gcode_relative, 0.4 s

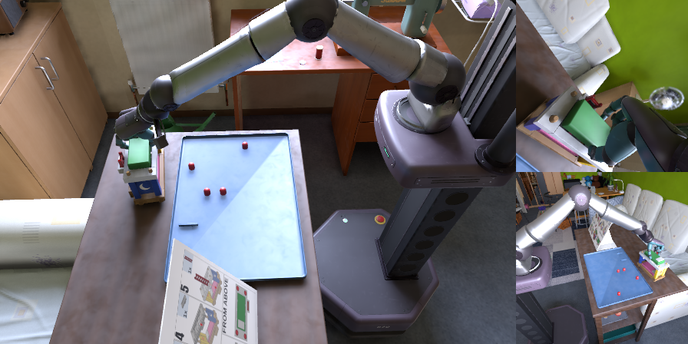R 791 -17 148, 6 -32 -95, 99 14 2, 34, tips 16 12 125, 16 78 126, 7 45 62, -10 42 56, -22 41 51. Base. Camera 478 681 872, -1 -63 -77, -100 2 -1

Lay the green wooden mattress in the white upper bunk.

G91 G1 X-0.2 Y-0.4 Z-2.0 A0.0 B0.0 C0.0 S19.2
M100 (thumb) 1.1 0.3 -0.6
M100 (index) -1.2 0.7 -0.7
